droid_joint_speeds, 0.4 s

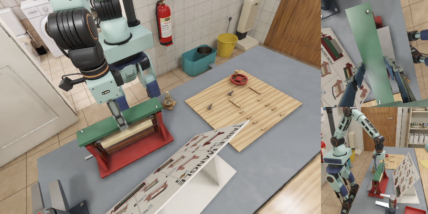R joints 17 30 -6 101 4 50 69, 491 -186 1016, 0 0 -100, -100 7 0, 55. Torso joints 427. Base. Camera 848 -196 1407, -60 27 -75, 52 85 -11

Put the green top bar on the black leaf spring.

[0.00, 0.04, 0.00, 0.01, 0.01, -0.05, 0.00, 0.67, 0.000, 0.000, 0.000, 0.000]
